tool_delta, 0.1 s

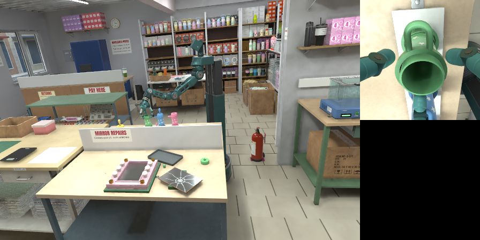R -388 696 2068, 0 100 2, 66 -1 75, 70, tips 0 -42 152, 38 22 152, -38 22 152. Base. Camera 827, -3 35 94, 100 9 0

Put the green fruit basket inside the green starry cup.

R500500500500500500508t500496500i503502500m497502500 B500500500
